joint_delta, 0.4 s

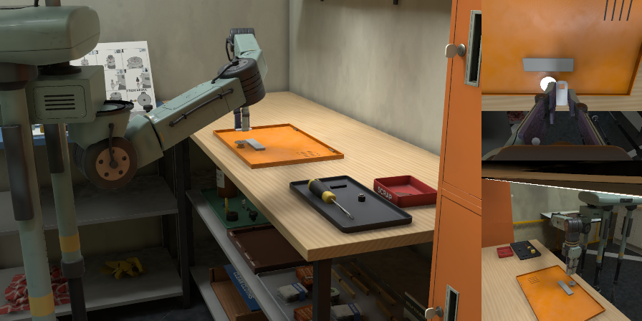R joints -24 108 -89 65 -73 99 -102, 557 523 83, 0 -1 -100, 21 -98 1, 19. Torso joints 491. Base. Camera 407 -1175 482, 8 95 -29, 100 -9 -2

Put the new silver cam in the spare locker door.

R455483484466484484506494 B500500500
